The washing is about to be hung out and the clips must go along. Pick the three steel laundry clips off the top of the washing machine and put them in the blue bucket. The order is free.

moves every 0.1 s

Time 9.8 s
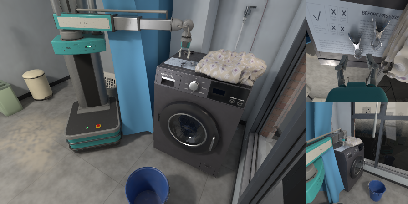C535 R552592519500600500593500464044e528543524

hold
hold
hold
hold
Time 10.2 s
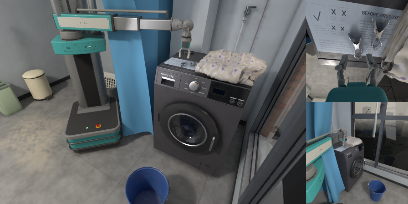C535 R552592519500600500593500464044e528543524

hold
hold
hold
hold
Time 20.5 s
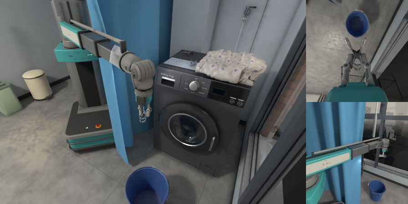C535 R489608382500600500596500473017e475557403

R500527500e500522500
R500527500e500521500
R500528500e500522500
R500527500e500521500
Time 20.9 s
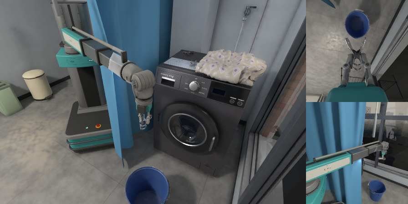C535 R489618382500600500596500472017e475567402

R500528500e500521500
R500528500e500521500
R500528501e500522500
R500528501e500522500
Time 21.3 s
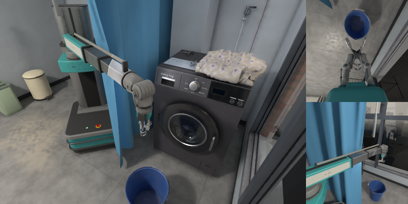C535 R489626382500600500596500473017e475577403

R500529500e500522500
R500529500e500522499
R500528500e500522500
R500528500e500521500
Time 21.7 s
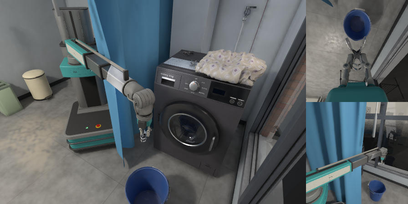C535 R489637382500600500596500472017e475587403

R500528500e500522500
R500529500e500521500
R500527500e500522500
R500528500e500522500
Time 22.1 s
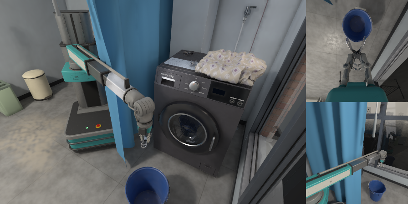C535 R489648382500600500596500473017e475597403

R500528500e500521500
R500528500e500522500
R500528500e500522500
R500527500e500521500
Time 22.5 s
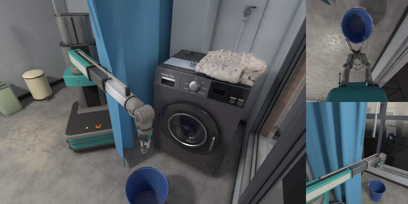C535 R489658382500600500596500472017e475607403

R500528500e500522500
R500527500e500521500
R500528500e500522500
R500528500e500522500
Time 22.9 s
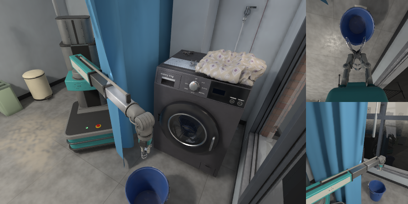C535 R489668382500600500596500472017e475617402

R500527500e500522500
R500528500e500521500
R500528500e500522500
R500528500e500521500
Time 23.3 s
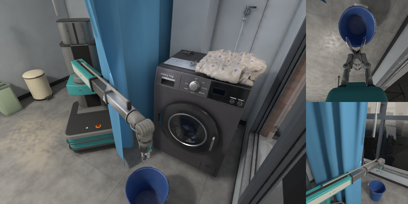C535 R489676382500600500596500473017e475627402

R500528501e500522500
R500527501e500522500
R500524500e500521500
R500520500e500521499
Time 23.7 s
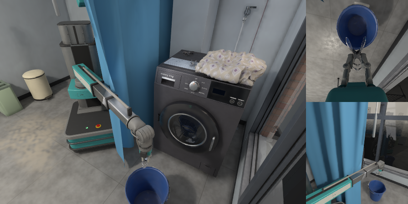C535 R489687382500600500596500472017e475637403

R500515500e500515500
R500510500e500510500
R500505500e500506500
R500502500e500502500
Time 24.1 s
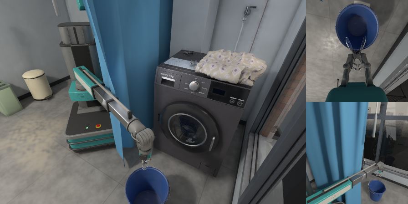C535 R489691382500600500596500472017e475642403

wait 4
R500501500
R500504500e500505500
R500509500e500510500
R500515500e500515500
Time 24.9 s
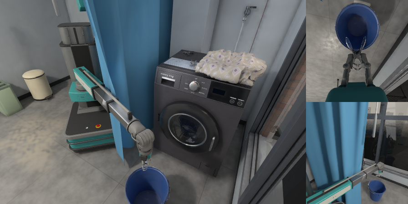C535 R489693382500600500596500473017e475645403

R500521500e500519500
R500525500e500522500
R500528500e500522500
R500528500e500521500
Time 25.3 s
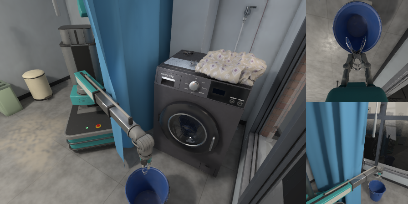C535 R489703382500600500596500473017e475654403

R500527500e500521500
R499528500e500521500
R499528500e500522500
R500527500e500521500
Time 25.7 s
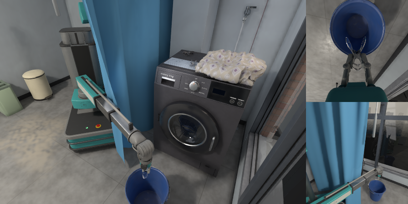C535 R489712382500600500596500472017e475664403

R500529500e501522500
R500528500e501521500
R500527500e500521500
R500528500e501522500
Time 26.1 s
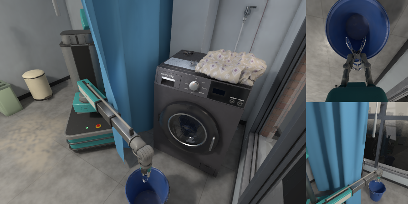C535 R489722382500600500596500472017e475674403

R500528500e500521500
R500527500e500521500
R500527500e500521500
R500528500e500522500
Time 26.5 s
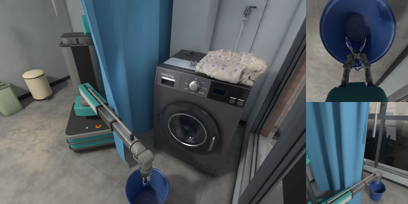C535 R489733382500600500596500473017e475684402

R500527500e500521500
R500524500e500522500
R500518500e500518500
R500509500e500510500
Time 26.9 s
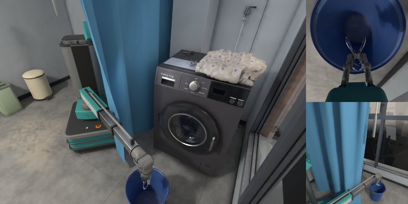C535 R489742382500600500596500472017e475693402

hold
hold
hold
hold
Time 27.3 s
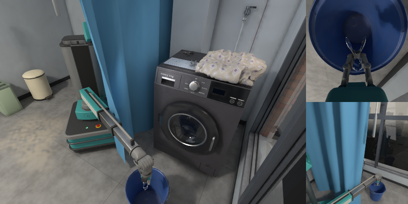C535 R489743382500600500596500472017e475694402

hold
R500500500500500500525
hold
hold
hold
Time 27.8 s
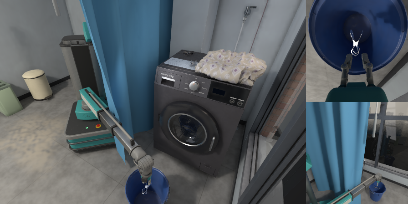C535 R489743382500600500596500472027e475694402

hold
hold
hold
hold
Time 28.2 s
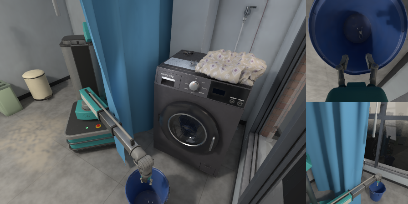C535 R489743382500600500596500472042e475694402

hold
R500498500
R500495500e500495500
R500491501e500491500
R500487501e500488500
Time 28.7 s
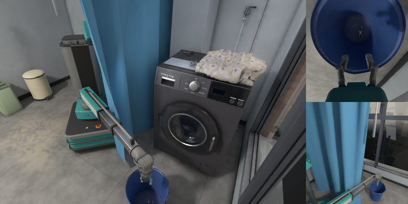C535 R489741382500600500596500473042e475692403

R500484500e500485500
R500482500e501482499
R500479500e500480500
R500476500e500479500
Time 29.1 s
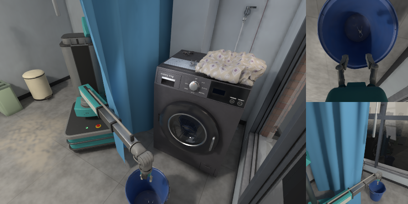C535 R489733382500600500596500472042e475684403

R500473500e501478500
R500471500e500478500
R500471500e500478500
R500471500e500479500
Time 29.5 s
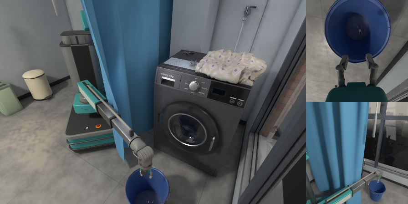C535 R489723382500600500596500472042e475674403

R500472500e500479500
R500471500e500479500
R500471500e500478500
R500472500e500478500
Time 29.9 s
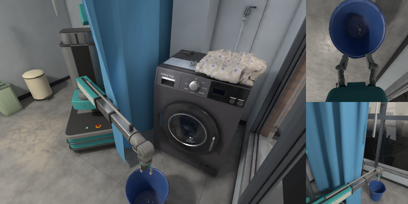C535 R489713382500600500596500472042e475664403

R500472500e500479500
R500472500e500479500
R500472500e500479500
R500471500e500478500
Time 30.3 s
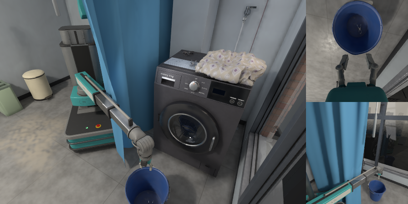C535 R489703382500600500596500472042e475654403

R500471500e500478500
R500472500e500479500
R500472500e500479500
R500471500e500478500
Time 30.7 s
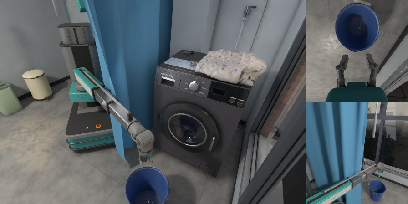C535 R489693382500600500596500472042e475644403

R500471500e500478500
R500471500e500478500
R500471500e500479500
R500471500e500478500
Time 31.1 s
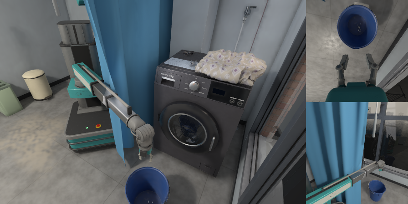C535 R489683382500600500596500472042e475634403

R500471500e500479500
R500471500e500478500
R500472500e500479500
R500471500e500479500
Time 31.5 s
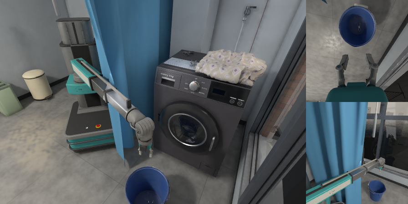C535 R489673382500600500596500472042e475624402

R500472500e500478500
R500472500e500478500
R500471500e500479500
R500472500e500479500
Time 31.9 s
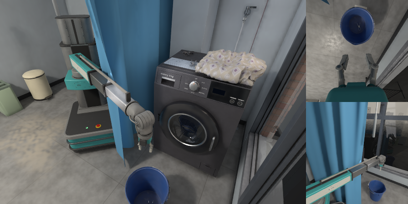C535 R489663382500600500596500472042e475614402

R500471501e500478500
R500471501e500478500
R500471500e500478500
R500473500e500478499
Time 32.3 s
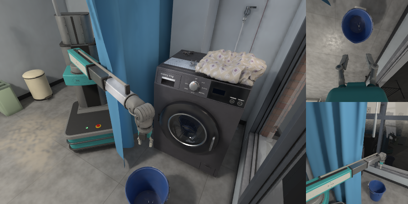C535 R489653382500600500596500472042e475604403

R500475500e500479500
R500479500e500479500
R500485500e500485500
R500490500e500491500
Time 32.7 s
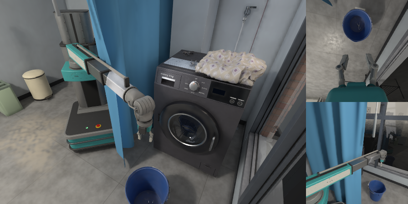C535 R489645382500600500596500472042e475595403

R500494500e500495500
hold
hold
hold
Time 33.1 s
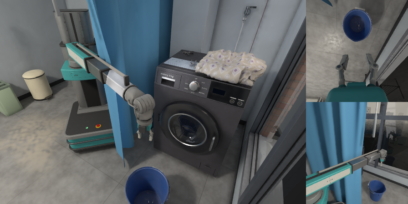C535 R489643382500600500596500472042e475594403

hold
hold
R500498500
R500493500e500493500
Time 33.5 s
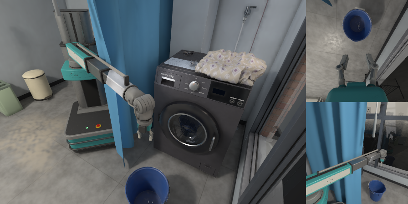C535 R489643382500600500596500472042e475594403

R500487500e500488500
R500482500e500483500
R500478500e500480500
R499473500e500478500
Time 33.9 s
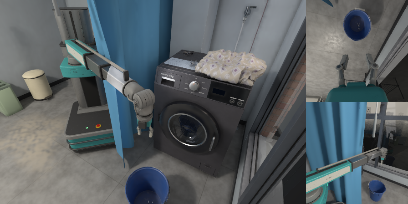C535 R489635382500600500596500472042e475587403

R499471500e500478500
R500471500e500478500
R500471500e501478500
R500472500e501479500
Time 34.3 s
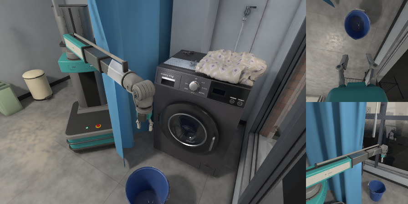C535 R489627382500600500596500473042e475577403

R500471500e500479500
R500471500e500479500
R500472501e500479500
R500472501e500478500
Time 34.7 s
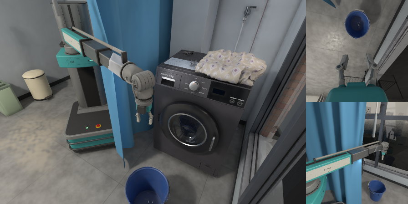C535 R489615382500600500596500472042e475567403

R500471500e500478500
R500471500e501479499
R500471500e500479500
R500472500e500478500
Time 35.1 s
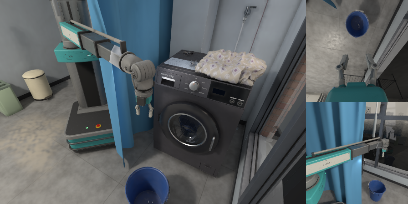C535 R489605382500600500596500472042e475557403

R500472500e500479500
R500472500e500479500
R500474500e500478500
R500478500e500478500
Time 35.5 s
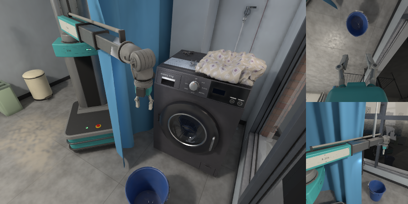C535 R489597382500600500596500472042e475547403

R500485500e500485500
R500494500e500494500
R500499500
hold
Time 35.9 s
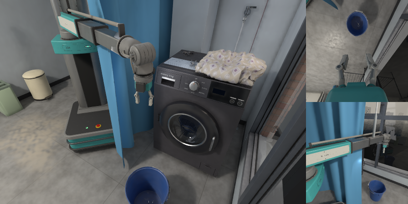C535 R489591382500600500596500472042e475543403

hold
hold
hold
R506500511
R513500524500501500500
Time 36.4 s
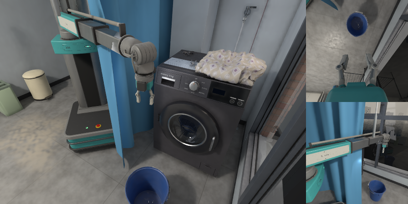C535 R491591386500600500596500472042e476543404

R521500537
R524500543500501500500
R527500547500502500500
R527499548
